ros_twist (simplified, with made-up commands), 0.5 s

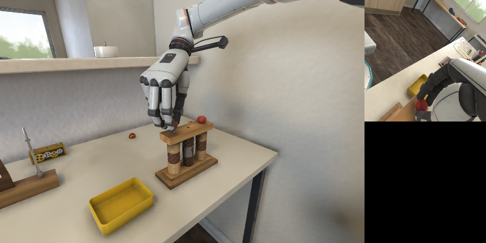R 550 7 188, 1 0 -100, -32 95 0, 20, tips 20 46 177, 34 87 179, 8 86 177, -14 61 79, -31 59 72. Base. Camera 186 276 360, 72 -60 -36, -65 -76 -1

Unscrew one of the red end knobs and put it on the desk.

twist: {linear: {x: 0.103, y: 0.095, z: -0.008}, angular: {x: 0.01, y: 0.00, z: -0.99}}
gripper: {position: 0.004}
thumb: {thumb_x: 0.002, thumb_y: 0.008, thumb_z: -0.003}
index: {index_x: -0.001, index_y: -0.005, index_z: -0.002}
middle: {middle_x: 0.000, middle_y: -0.002, middle_z: -0.002}
ring: {ring_x: 0.000, ring_y: 0.000, ring_z: 0.000}
little: {little_x: 0.000, little_y: 0.000, little_z: 0.000}
cmd_vel: {linear: {x: 0.000, y: 0.000}, angular: {z: 0.000}}
